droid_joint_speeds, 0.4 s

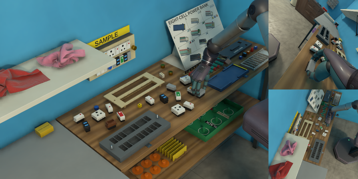R joints 18 63 16 77 24 59 -129, 553 30 50, 0 1 -100, -24 97 1, 40, tips 15 20 124, 24 75 125, 6 75 125, -10 40 59, -21 40 54. Torso joints 740. Base. Camera -631 1036 1148, 72 -38 -57, -50 -86 -5

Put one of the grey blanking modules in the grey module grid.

[-0.15, -0.54, 0.19, 0.93, 0.89, -1.27, 0.64, 0.74, 0.000, 0.000, 0.000, 0.000, 0.000, 0.000, 0.000, 0.000, 0.000, 0.000, 0.002, -0.004, -0.001, 0.002, -0.003, 0.000, 0.000, 0.000, 0.000]
